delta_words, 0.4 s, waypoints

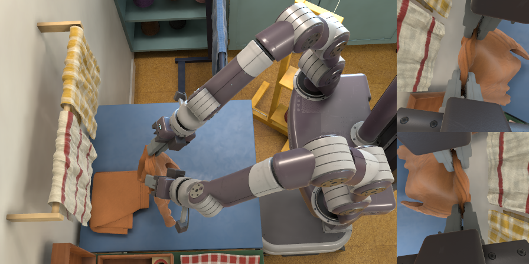R -167 1072 424, -62 76 -20, -75 -65 -14, 8. L -169 1085 341, -64 66 40, 75 65 13, 11. Base. Camera 2246, -4 91 40, 100 5 0

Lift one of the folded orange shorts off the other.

R left 5 up 2 near 28 tipaway 5 cw 1 tipright 2 close 2 L left 4 down 1 near 26 tipaway 5 tipright 2 close 3 B500500500
